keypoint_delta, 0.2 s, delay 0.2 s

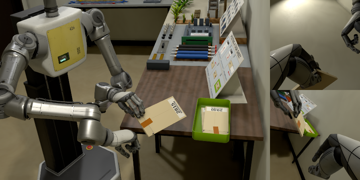R -79 853 1009, 21 97 12, 85 -24 47, 5, tips 16 36 135, 17 66 135, 7 47 80, -11 43 71. L -45 816 1211, 61 62 -49, -46 78 41, 4, tips 16 -38 134, 25 -57 135, 6 -59 136, -11 -59 131. Base. Camera 1000, -4 49 87, 100 7 0

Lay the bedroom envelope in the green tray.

R500500500496501498504499502t500499500i499500500m500500499r500500500 L566512532528502563529510572t499488497i497508496m500501500r500503499 B500500500
